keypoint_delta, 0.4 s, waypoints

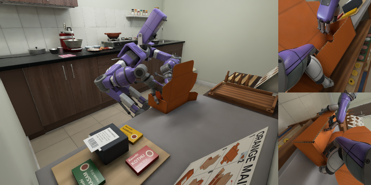R 130 419 753, 23 78 -59, 82 17 54, 36, tips 13 21 124, 21 73 125, 4 72 125, -12 72 122. L 213 470 913, 3 98 -18, -18 18 97, 50, tips 15 -2 125, 15 -92 125, 6 -44 74, -10 -40 66. Base. Camera 1238, 0 43 90, 100 0 0

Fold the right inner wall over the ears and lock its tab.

R521488511449480481474505481t502491500i500509500m500509500r500509500 L500513495500496500494509530t500499499i504521500m500500500r500501500 B500500500
